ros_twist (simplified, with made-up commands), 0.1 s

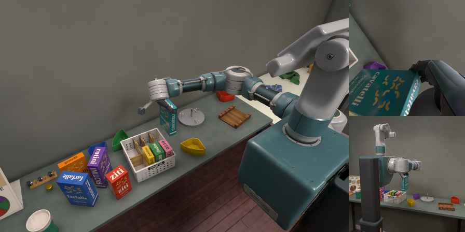R 611 16 309, -4 -55 -83, 100 -4 -2, 96, tips 17 -11 122, 21 109 121, 5 106 126, -12 105 123, -28 102 104. Base. Camera -67 440 921, 63 -43 -65, -57 -82 -1

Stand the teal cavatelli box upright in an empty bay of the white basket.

twist: {linear: {x: 0.079, y: 0.127, z: 0.002}, angular: {x: -0.05, y: -0.04, z: -0.12}}
gripper: {position: 0.088}
thumb: {thumb_x: 0.000, thumb_y: 0.000, thumb_z: 0.000}
index: {index_x: 0.000, index_y: 0.000, index_z: 0.000}
middle: {middle_x: 0.000, middle_y: 0.000, middle_z: 0.000}
ring: {ring_x: 0.000, ring_y: 0.000, ring_z: 0.000}
little: {little_x: 0.000, little_y: 0.000, little_z: 0.000}
cmd_vel: {linear: {x: 0.000, y: 0.000}, angular: {z: 0.00}}
